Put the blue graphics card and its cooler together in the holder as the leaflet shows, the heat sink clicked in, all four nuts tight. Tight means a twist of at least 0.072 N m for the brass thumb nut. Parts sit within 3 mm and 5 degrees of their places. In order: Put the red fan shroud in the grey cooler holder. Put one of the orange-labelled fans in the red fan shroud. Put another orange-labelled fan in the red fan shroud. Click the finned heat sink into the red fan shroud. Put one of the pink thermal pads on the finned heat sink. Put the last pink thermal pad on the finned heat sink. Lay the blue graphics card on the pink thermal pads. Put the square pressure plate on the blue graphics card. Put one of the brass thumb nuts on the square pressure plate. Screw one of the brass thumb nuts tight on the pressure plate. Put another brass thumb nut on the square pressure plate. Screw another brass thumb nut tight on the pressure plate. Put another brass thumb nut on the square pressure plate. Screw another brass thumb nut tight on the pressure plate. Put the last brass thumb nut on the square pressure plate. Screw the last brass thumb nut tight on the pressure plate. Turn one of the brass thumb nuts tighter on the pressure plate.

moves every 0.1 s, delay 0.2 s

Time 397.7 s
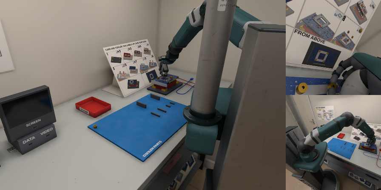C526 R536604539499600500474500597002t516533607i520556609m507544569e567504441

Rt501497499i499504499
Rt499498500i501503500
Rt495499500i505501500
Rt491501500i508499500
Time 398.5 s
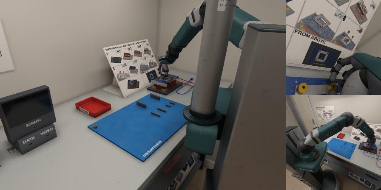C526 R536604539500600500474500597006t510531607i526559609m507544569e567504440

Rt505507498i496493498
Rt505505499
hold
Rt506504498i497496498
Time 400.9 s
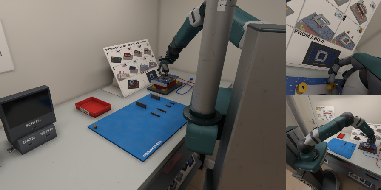C526 R536604539500600500474500597000t510535607i525554609m507544569e567504441

Rt506504497
Rt506504497i496495496
Rt506505497
Rt505505497i498494496
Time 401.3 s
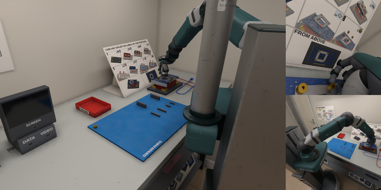C526 R536604539499600500474500597001t513534608i522555610m507544569e567504441

Rt504505497i500494497
R500500500t502499499i500500499
Rt501498499i500503499
Rt501497499i500504499
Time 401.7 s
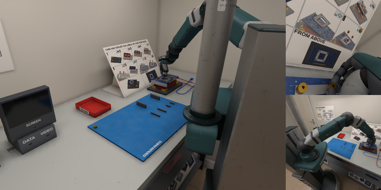C526 R536604539499600500474500597002t518533607i518556609m507544569e567504441

Rt498498500i502503500
Rt494499500i505501500
Rt491501500i508498500
Rt491502500i508497500
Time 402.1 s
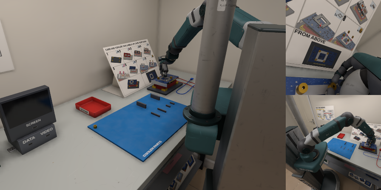C526 R536604539499600500474500597007t518530606i519560608m507544569e567504441

Rt495503500i504496500
Rt500505500i499494499
Rt504507499i496492498
Rt506506499i496493498
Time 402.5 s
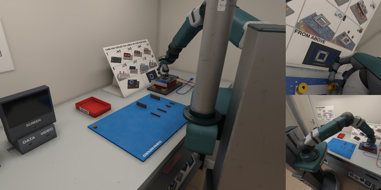C526 R536604539500600500474500597004t509532607i528557609m507544569e567504441

hold
Ri497496497
Rt505504498i496496497
Rt506504497
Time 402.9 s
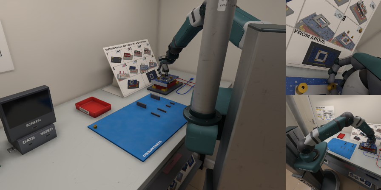C526 R536604539499600500474500597000t511534608i526553609m507544569e567504441

Rt506504497i496496497
Rt506505497i497496497
R500500500t505505497i497495497
Rt504505497
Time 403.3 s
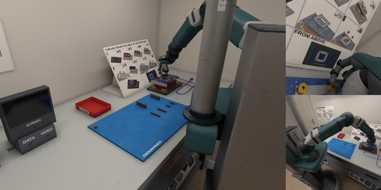C526 R536604539499600500474500597001t514534608i523555609m507544569e567504440

Rt502499499i498499499
Rt502498499i499502499
Rt501497499i499504499
Rt500498500i501503500
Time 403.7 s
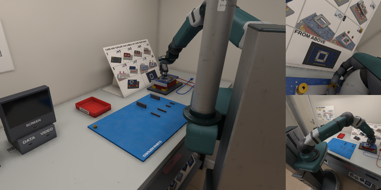C526 R536604539499600500474500597003t517533607i519556609m507544569e567504440

Rt496499500i504502500
R501500500t492501500i508499500
Rt490502500i508497500
R501500500t493503500i505496500
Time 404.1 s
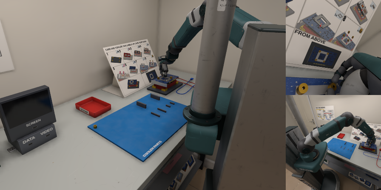C526 R536604539499600500474500597007t517530607i520560609m507544569e567504441

Rt498504499i501495499
Rt503506499i497493498
Rt505507499i496492498
Rt505505499i496495498
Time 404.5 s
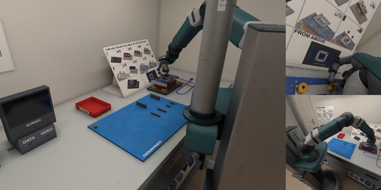C526 R536604539500600500474500597003t508533607i527556608m507544569e567504441

Rt505504499
hold
Rt506504498i497496497
Ri497496497
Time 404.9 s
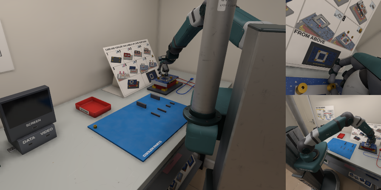C526 R536603539499600500474500597000t511534607i525554609m507544569e567504440

Rt506504497i496495497
Rt506505497i497495497
hold
Rt504505497
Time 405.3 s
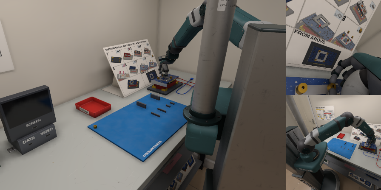C526 R536603539499600500474500597002t514533608i521556609m507544569e567504441

R500500500t501499499i499501499
Rt501497499i499504499
hold
R500500500t498498500i503502500
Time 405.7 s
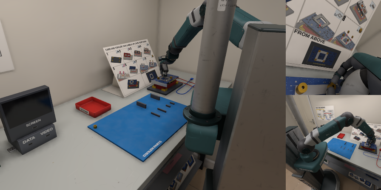C526 R536604539499600500474500597003t518533607i519557609m507544569e567504441

Rt493500500i506500500
Rt490501500i509498500
R501499500t491502500i507497500
Rt496503500i503495499
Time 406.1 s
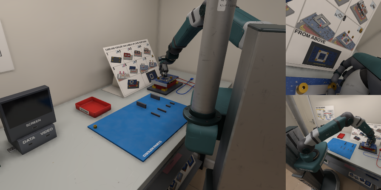C526 R536604539499600500474500597007t516530607i521560609m507544569e567504441

Rt501506500i498493499
Rt505508499i496492498
Rt506506499i496494498
hold
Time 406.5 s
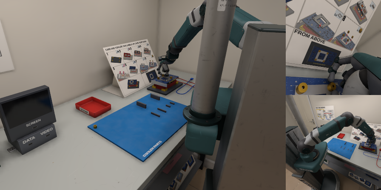C526 R536604539500600500474500597001t508533607i527555608m507544569e567504440

R500501500t505504498
Rt505504498i496496497
Rt506504497
Rt506504497i496496497
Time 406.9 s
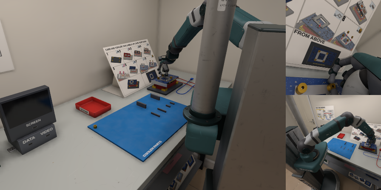C526 R536603539499600500474500597000t511535608i525554609m507544569e567503440

Rt506505497i497495497
Rt505505497
Rt505505497i499494497
R500500500t502499499i499500499
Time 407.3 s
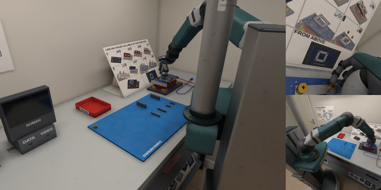C526 R536603539499600500474500597002t515534607i521556609m507544569e567504440

Rt502498499i499502499
Rt501497499i499504499
R500500500t499498500i501503500
Rt495499500i505501500
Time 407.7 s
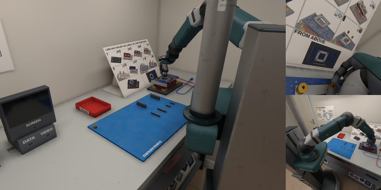C526 R536604539499600500474500597004t518532607i519558609m507544569e567504440

Rt491501500i508499500
R501500500t490502500i508497500
Rt494503500i505496500
Rt499504500i500494499
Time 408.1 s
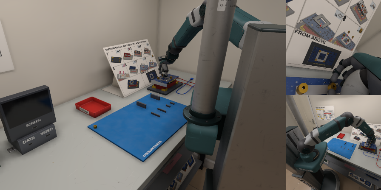C526 R536604539499600500474500597007t514530606i523560608m507544569e567504440

Rt504507499i496492498
Rt505507499i495492498
Rt505504499i497495498
hold
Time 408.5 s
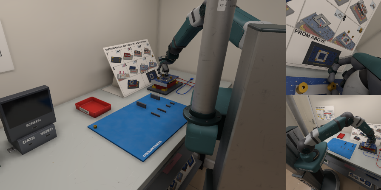C526 R536604539500600500474500597000t509535607i526554608m507544569e567504441

Rt506504498i497496497
Ri496496497
Rt506504497i495496497
R500500500t506504497i496496497
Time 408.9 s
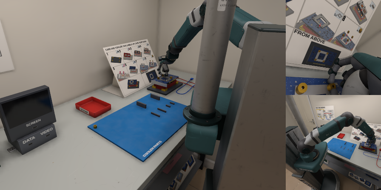C526 R536604539499600500474500597000t511534607i525553609m507544569e567504440

Rt506505497i497495497
R501500500t505505497
hold
R500500500t501499499i499501499
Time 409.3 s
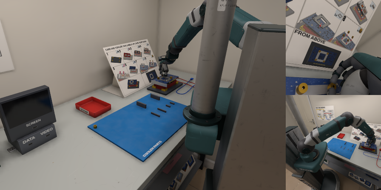C526 R536604539499600500474500597002t516533607i520556609m507544569e567504440

Rt501497499i499504499
Rt500497499
Rt497498500i503502500
Rt493500500i507500500
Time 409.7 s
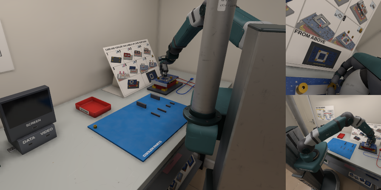C526 R536604539499600500474500597005t518532607i518558609m507544569e567504440

R501500500t490502500i509497500
Ri506496500
Rt497503500i502495499
Rt502506499i497493498
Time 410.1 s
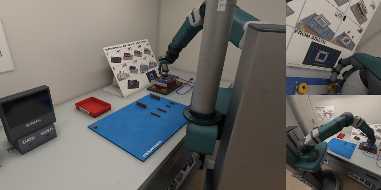C526 R536604539499600500474500597006t512531606i525559608m507544569e567504440

Rt505508499i496492498
Rt505506499
Rt505504499i497496498
Rt505504498i496496497
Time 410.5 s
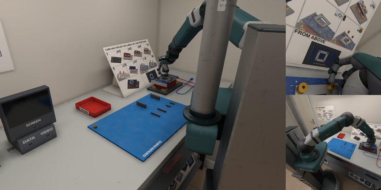C526 R536604539499600500474500597000t510535607i526553608m507544569e567504441

Rt506504498i496496497
Ri496496497
Rt506504497
Ri497495497
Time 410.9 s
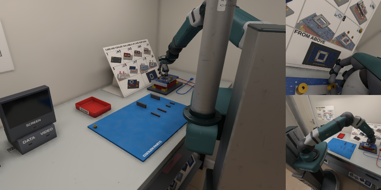C526 R536603539499600500474500597001t512534607i524555609m507544569e567504440

Rt505505497
hold
Rt502499499i499500499
Rt501498499i499503499
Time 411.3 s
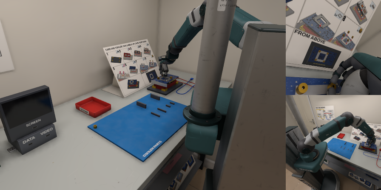C526 R536604539499600500474500597002t517533607i520556609m507544569e567504440

R500500500t501497499i499504499
Rt498498500i501503500
Rt494499500i505501500
Rt491501500i509498500
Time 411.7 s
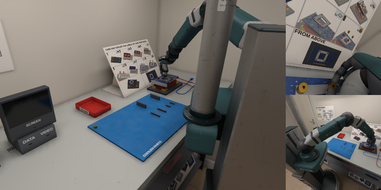C526 R536604539499600500474500597006t518531606i518559608m507544569e567504441

Rt491502500i508497500
Rt495503500i504495500
R501500500t500505500i499494499
Rt504507499i496492498
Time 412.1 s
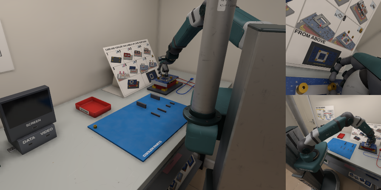C526 R536604539499600500474500597006t510531606i526559608m507544569e567504441

Rt506506499i496493498
hold
R500500500t505504498i496496497
Rt505504498
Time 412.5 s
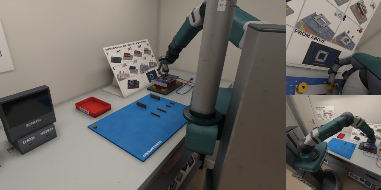C526 R536604539500600500474500597000t510535607i526553609m507544569e567504441

Rt506504498i496496497
Rt506504497
Rt506505497i497495497
Rt505505497i497495497
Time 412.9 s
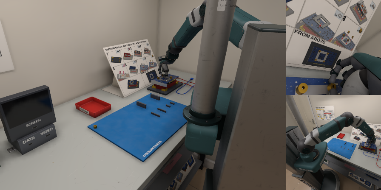C526 R536604539499600500474500597001t513534608i523555609m507544569e567504441

Rt505505497
R500500500t502499499i499499499
Rt501498499i499502499
Rt501497499i500504499
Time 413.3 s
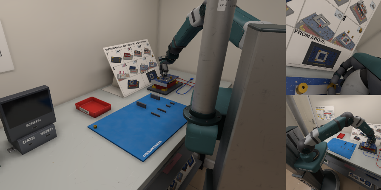C526 R536604539499600500474500597002t517533607i519556609m507544569e567504441

Rt500498500i501503500
Rt496499500i504502500
Rt492501500i508499500
Rt490502500i508497500
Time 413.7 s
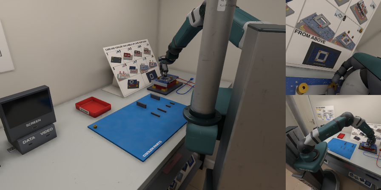C526 R536604539499600500474500597007t519530606i518560608m507544569e567504441

Rt493503500i505496500
R501500500t498504500i501495499
Rt503506499i497493498
Rt505507498i496492497
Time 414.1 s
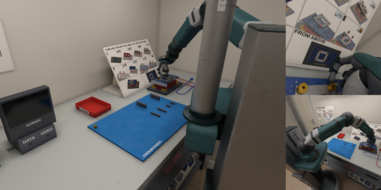C526 R536604539500600500474500597004t509532607i527558609m507544569e567504441

Rt505505499i496495498
hold
R500500500t505504498
Rt506504498i497496497
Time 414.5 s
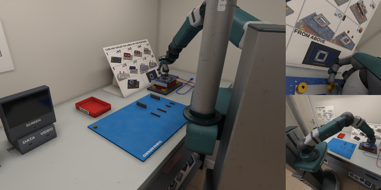C526 R536604539500600500474500597000t510535607i526554608m507544569e567504441

Ri496496497
Rt506504497
Rt506505497i497495497
hold
